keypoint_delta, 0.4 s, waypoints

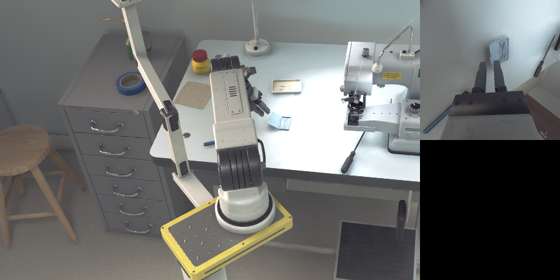R 13 1278 1513, 55 83 4, 82 -53 -21, 13. Camera 1328, -8 67 74, 99 12 0

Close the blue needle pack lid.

R529525492490504503492506503
